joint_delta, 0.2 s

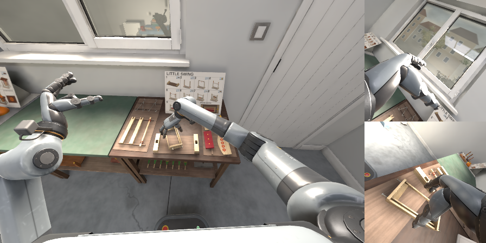R joints 52 20 -51 72 79 -71 -60, 578 40 821, 7 -4 -100, -25 97 -6, 95, tips 17 -9 123, 29 102 125, 6 103 125, -13 40 66. L joints -18 14 31 144 -132 34 -119, 473 293 1204, 84 -55 -1, -52 -80 -30, 96, tips 17 13 122, 29 -106 124, 6 -107 125, -13 -40 67. Torso joints 663. Base. Camera 129 -3 1416, 67 -3 -74, -4 -100 0

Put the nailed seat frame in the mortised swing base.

R498501499504497503505500t500500500i500500500m500500499r500500500 Lt500500500r500500500
